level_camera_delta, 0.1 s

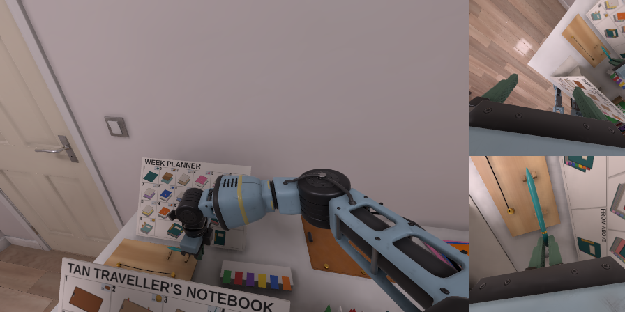R -109 539 328, -1 100 1, 22 0 97, 8. L -440 220 153, 0 100 0, 95 0 31, 110. Base. Camera 596, 0 49 87, 100 0 0

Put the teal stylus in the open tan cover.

R551489484499515500492 L501500500500500500500 B500500500
